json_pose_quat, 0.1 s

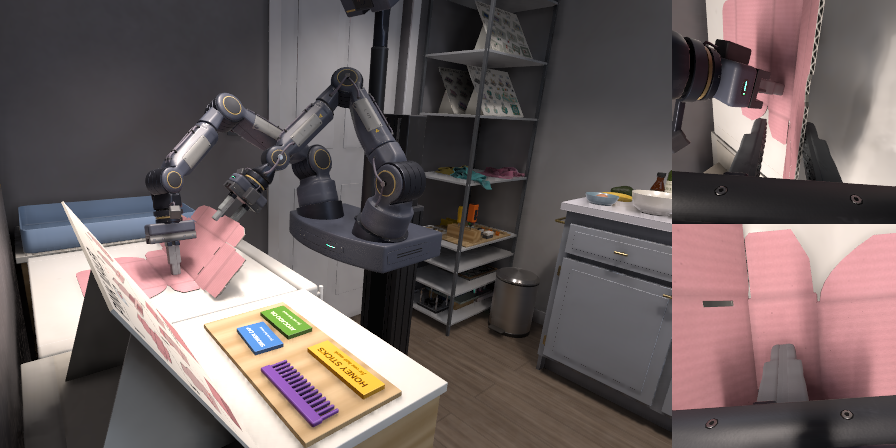R 590 -55 867, 2 26 -96, 100 -4 1, 0. L 461 -55 978, 70 -3 -71, -71 3 -70, 30. Base. Camera 906 921 1271, -63 -73 -27, -77 64 5
{"right": {"position": [0.590, -0.055, 0.867], "rotation": [0.087, -0.714, -0.687, -0.101], "gripper": 0.000}, "left": {"position": [0.461, -0.055, 0.978], "rotation": [0.263, -0.641, 0.667, -0.274], "gripper": 0.030}, "base": [0.000, 0.000, 0.000]}

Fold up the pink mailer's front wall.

{"right": {"position": [0.580, -0.064, 0.885], "rotation": [0.098, -0.714, -0.685, -0.101]}, "left": {"position": [0.434, -0.054, 0.951], "rotation": [0.289, -0.630, 0.655, -0.301]}}
